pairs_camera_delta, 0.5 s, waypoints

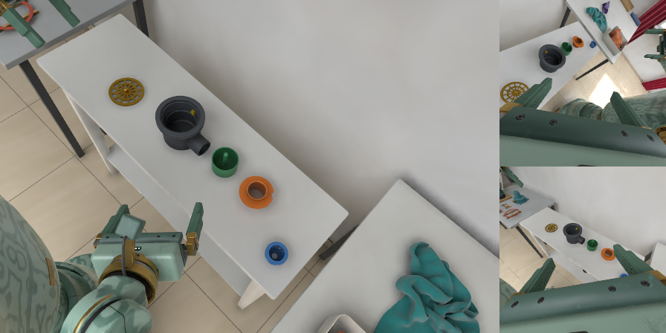R -140 73 573, 6 -51 86, 99 -4 -9, 110. L -383 -271 723, 56 70 43, -18 62 -76, 110. Camera 930, 12 -44 -89

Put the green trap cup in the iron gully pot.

R: position x=+9 y=+13 z=-11 | L: position x=+19 y=+8 z=+4 rotation rx=+1.4 ry=+0.4 rz=+1.1 grip=-74
